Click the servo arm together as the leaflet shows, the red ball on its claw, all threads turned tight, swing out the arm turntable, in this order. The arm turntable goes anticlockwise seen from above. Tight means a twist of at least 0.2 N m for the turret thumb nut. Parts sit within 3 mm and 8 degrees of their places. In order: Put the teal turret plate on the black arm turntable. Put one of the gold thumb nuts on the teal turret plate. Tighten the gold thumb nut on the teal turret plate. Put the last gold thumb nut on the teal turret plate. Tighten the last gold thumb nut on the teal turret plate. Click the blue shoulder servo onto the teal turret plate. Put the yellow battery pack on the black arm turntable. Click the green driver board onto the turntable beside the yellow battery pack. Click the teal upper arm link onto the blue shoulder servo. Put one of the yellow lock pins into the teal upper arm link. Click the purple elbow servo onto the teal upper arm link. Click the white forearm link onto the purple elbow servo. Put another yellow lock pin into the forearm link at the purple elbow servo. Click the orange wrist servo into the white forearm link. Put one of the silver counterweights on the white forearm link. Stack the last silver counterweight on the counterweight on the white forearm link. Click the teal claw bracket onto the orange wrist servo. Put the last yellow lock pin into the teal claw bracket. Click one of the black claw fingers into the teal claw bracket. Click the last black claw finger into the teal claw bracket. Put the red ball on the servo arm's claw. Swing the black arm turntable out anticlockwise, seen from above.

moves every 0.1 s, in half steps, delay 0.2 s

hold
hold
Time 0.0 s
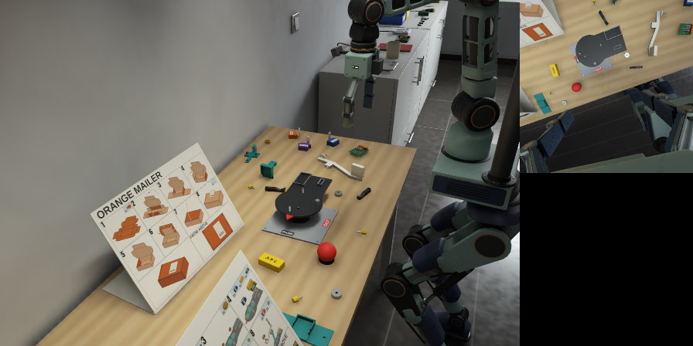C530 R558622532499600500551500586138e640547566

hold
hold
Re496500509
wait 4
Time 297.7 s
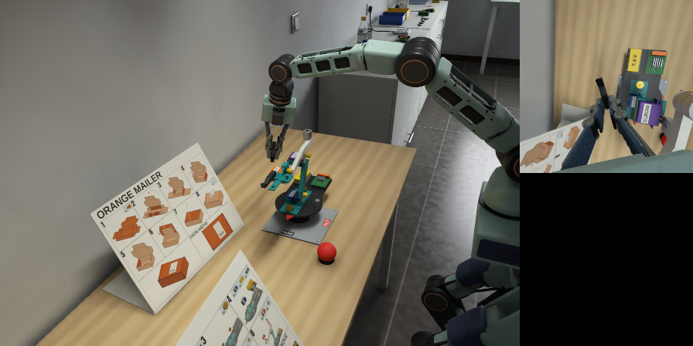C530 R500658559487598514599513501011e587578511

R506440457509428480500
R505444453509428480500
R505452451507428481500
R505460449505428479500
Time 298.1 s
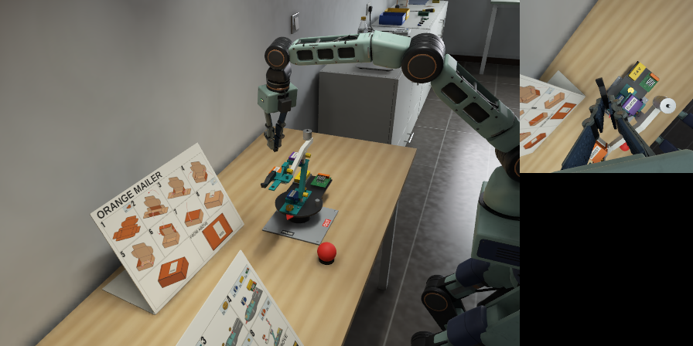C530 R501645549492598516584498554011e589575508

R506468445505426477500
R505474441505428479500
R505482437503428479500
R506488432503428477500
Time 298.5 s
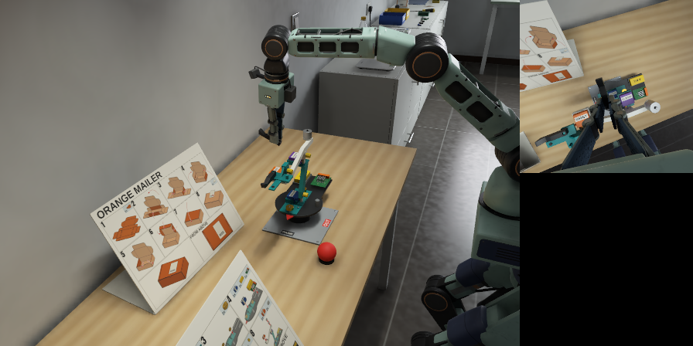C530 R502635538497598519542484589011e589575505

R506496430503428477500
R507502426500428476500
R508508428499430476500
R506510428499428476500
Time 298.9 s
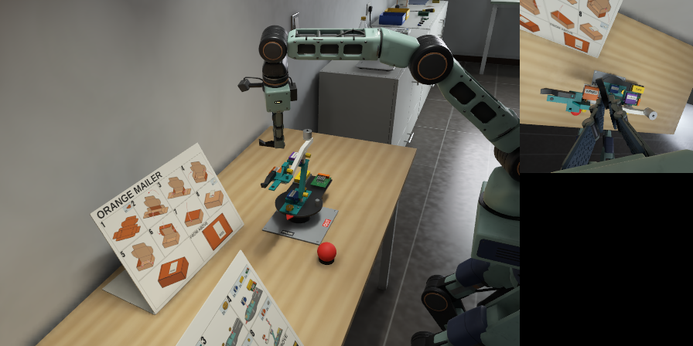C530 R503632523502598522486479597011e589574500

R506514432499428476500
R505516439497434476500
R505520453495442479500
R504522469496454484500
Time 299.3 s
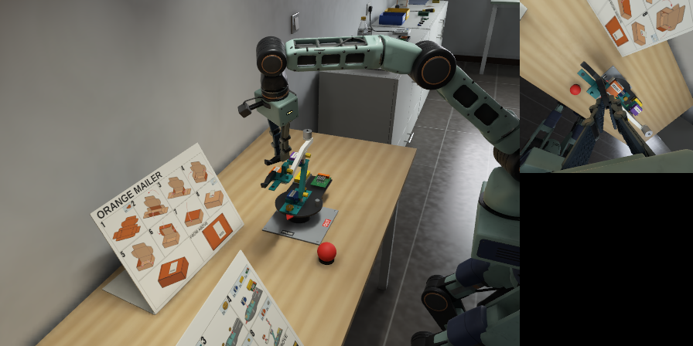C530 R505634508507597524434486574011e587576494

R502520486496468488500
R499516496499480494500
R500510500
R502502500500498500500
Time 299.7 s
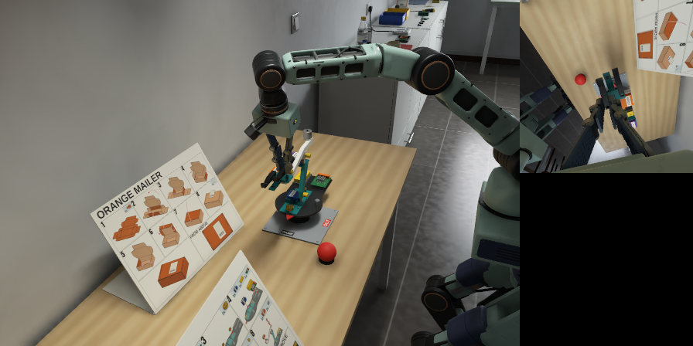C530 R506639500511596525411498546011e585578492

R500498500
hold
hold
R500506500500500498500
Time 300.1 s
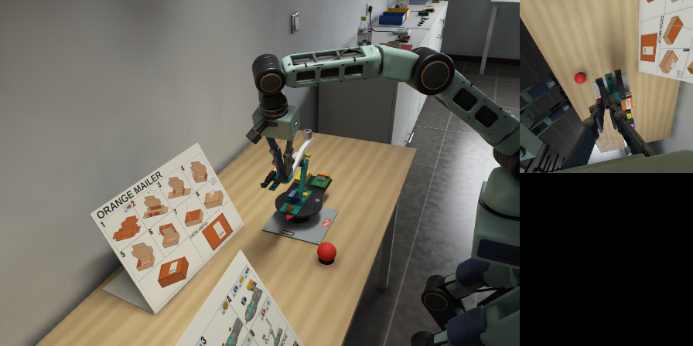C530 R506640500511596526409499543011e585578492

R500510500
R500510502
R502506502
R500506500
